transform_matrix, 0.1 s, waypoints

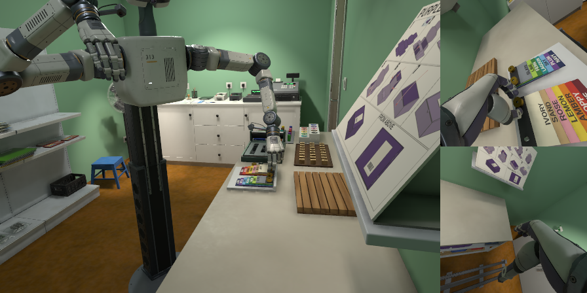R 456 -326 524, 0 0 -100, 100 0 0, 96, tips 15 -12 123, 21 106 124, 4 106 125, -13 107 122, -28 104 102. L 393 373 61, -1 0 -100, -74 67 0, 30, tips 15 -24 124, 24 -69 125, 6 -69 125, -10 -40 66, -22 -39 59. Base. Camera 1233 -605 559, -74 60 -29, 64 77 -5
right matrix: 0.000 1.000 0.000 0.456 1.000 0.000 0.000 -0.326 0.000 0.000 -1.000 0.524; gripper: 0.096; thumb: 0.015 -0.012 0.123; index: 0.021 0.106 0.124; middle: 0.004 0.106 0.125; ring: -0.013 0.107 0.122; little: -0.028 0.104 0.102
left matrix: -0.672 -0.741 -0.005 0.393 -0.741 0.672 -0.005 0.373 0.007 0.001 -1.000 0.061; gripper: 0.030; thumb: 0.015 -0.024 0.124; index: 0.024 -0.069 0.125; middle: 0.006 -0.069 0.125; ring: -0.010 -0.040 0.066; little: -0.022 -0.039 0.059
base: 0.000 0.000 0.000

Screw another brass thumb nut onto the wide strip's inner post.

right matrix: 0.000 1.000 0.001 0.456 1.000 0.000 0.001 -0.326 0.001 0.001 -1.000 0.524
left matrix: -0.544 -0.839 -0.004 0.394 -0.839 0.544 -0.006 0.371 0.007 0.000 -1.000 0.061; thumb: 0.014 -0.025 0.124; index: 0.024 -0.068 0.125
